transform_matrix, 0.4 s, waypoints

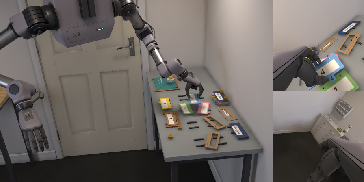R 304 -370 1028, 0 0 -100, 100 0 0, 96, tips 15 -12 123, 26 105 124, 5 106 125, -16 106 122, -40 102 103. L 226 532 890, 0 0 -100, -50 -86 0, 41, tips 14 -19 125, 23 -74 125, 5 -76 126, -12 -42 56, -28 -40 51. Base. Camera 1374 -513 1709, -78 45 -45, 53 84 -8
right matrix: 0.000 1.000 0.000 0.304 1.000 0.000 -0.002 -0.370 -0.002 0.000 -1.000 1.028; gripper: 0.096; thumb: 0.015 -0.012 0.123; index: 0.026 0.105 0.124; middle: 0.005 0.106 0.125; ring: -0.016 0.106 0.122; little: -0.040 0.102 0.103
left matrix: 0.864 -0.503 0.001 0.226 -0.503 -0.864 0.001 0.532 0.000 -0.001 -1.000 0.890; gripper: 0.041; thumb: 0.014 -0.019 0.125; index: 0.023 -0.074 0.125; middle: 0.005 -0.076 0.126; ring: -0.012 -0.042 0.056; little: -0.028 -0.040 0.051
base: 0.000 0.000 0.000

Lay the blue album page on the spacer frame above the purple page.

right matrix: 0.000 1.000 0.000 0.304 1.000 0.000 0.000 -0.370 0.000 0.000 -1.000 1.028
left matrix: 0.878 -0.480 0.001 0.255 -0.480 -0.877 -0.007 0.406 0.005 0.006 -1.000 0.887; gripper: 0.026; thumb: 0.016 -0.036 0.121; index: 0.022 -0.066 0.123; middle: 0.005 -0.068 0.123; little: -0.027 -0.040 0.051
